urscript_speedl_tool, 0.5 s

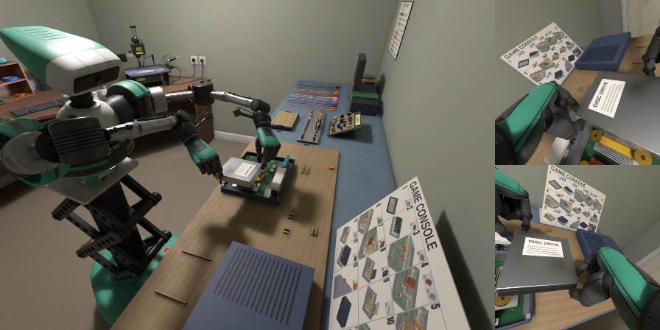R -109 494 685, 27 96 -3, 58 -19 -79, 10, tips 13 28 124, 15 63 125, 7 45 62, -10 43 56, -22 41 51. L 44 497 747, -16 96 -24, -41 15 90, 5, tips 13 -34 124, 15 -63 125, 7 -45 62, -10 -43 56, -22 -42 51. Base. Camera 644, -1 55 83, 100 1 0

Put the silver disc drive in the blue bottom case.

speedl(in_tool([0.000, 0.000, 0.000, 0.00, 0.00, 0.00]), a=5) # right
rq_move(255) # right
set_thumb([0.000, 0.000, 0.000]) # right
set_index([0.000, 0.000, 0.000]) # right
set_middle([0.000, 0.000, 0.000]) # right
set_ring([0.000, 0.000, 0.000]) # right
set_little([0.000, 0.000, 0.000]) # right
speedl(in_tool([0.000, -0.001, 0.000, 0.00, 0.00, 0.00]), a=5) # left
rq_move(255) # left
set_thumb([0.000, 0.000, 0.000]) # left
set_index([0.000, 0.000, 0.000]) # left
set_middle([0.000, 0.000, 0.000]) # left
set_ring([0.000, 0.000, 0.000]) # left
set_little([0.000, 0.000, 0.000]) # left
set_base([-0.006, 0.233, 0.000])
